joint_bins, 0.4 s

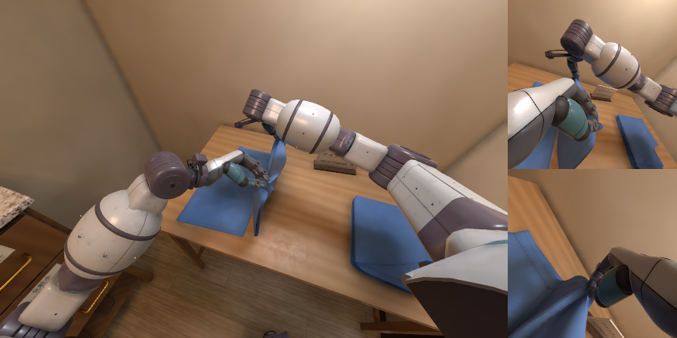R joints 69 39 -57 98 17 -106 51, 748 -303 180, -19 -42 -89, 92 -38 -1, 0, tips 22 55 150, 29 74 154, 7 66 152. L joints 45 31 -44 129 61 -61 60, 461 -130 277, -42 -71 -56, -89 46 9, 0, tips 23 -52 150, 30 -71 154, 6 -72 153. Torso joints 522. Base. Head -16 50. Camera 159 -22 712, 62 -18 -76, -27 -96 0

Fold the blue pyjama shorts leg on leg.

132 120 123 120 124 124 124 0 128 128 128 128 128 128 128 128 128 123 137 135 122 146 137 115 0 128 128 128 128 128 128 128 128 128 128 128 128 128 128 128
